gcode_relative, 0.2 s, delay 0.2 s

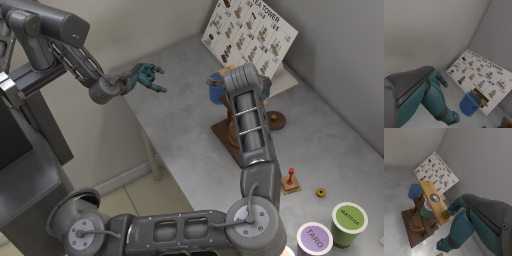R 585 -179 1105, -1 0 -100, 94 33 0, 71, tips 15 5 124, 23 89 126, 6 93 125, -10 41 66. L 536 172 997, 66 -47 -58, -58 -82 0, 47, tips 15 -4 124, 16 -89 126, 6 -44 74, -10 -40 66. Base. Camera -23 -696 2010, 38 50 -78, 73 -68 -8

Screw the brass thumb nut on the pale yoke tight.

T1 G91 G1 X9.6 Y4.3 Z0.0 A0.0 B0.2 C2.8 S38.0
T1 M100 (thumb) 0.0 1.9 0.1
T1 M100 (index) 0.0 -4.5 0.0
T1 M100 (middle) 0.0 -7.6 0.1
T2 G91 G1 X0.0 Y0.0 Z0.0 A0.0 B0.0 C0.0 S46.9
